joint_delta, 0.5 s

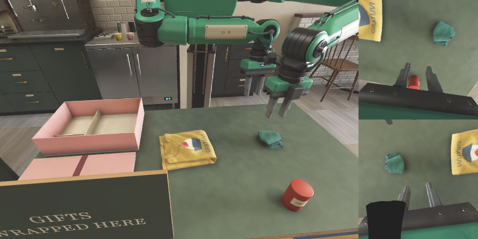R joints 73 -16 -94 85 65 -89 81, 405 256 221, 13 3 -99, 37 -93 2, 36. L joints 83 58 -101 109 81 -76 -108, 535 313 219, -1 0 -100, -35 93 0, 35. Torso joints 735. Base. Camera 1037 111 541, -77 -18 -61, -21 98 -2

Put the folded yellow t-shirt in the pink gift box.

R500497500497500499500500 L500503500501500501498500 B535373500
